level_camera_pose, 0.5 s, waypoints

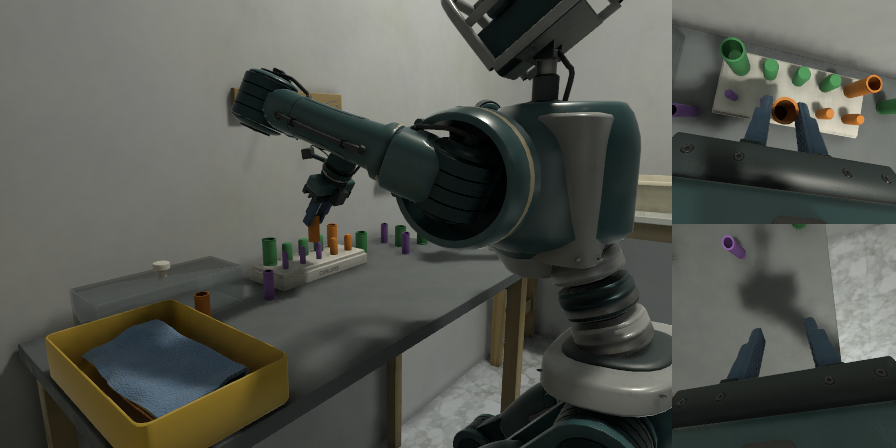R 345 161 1210, -18 97 17, 69 0 73, 47. L -57 198 1050, -41 82 39, 69 0 73, 27. Base. Camera 345, 0 20 98, 100 2 0
R586540552482597517569500573047 L486550513459582539569500573027 B500500500

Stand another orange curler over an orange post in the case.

L505550538458582539569500573023
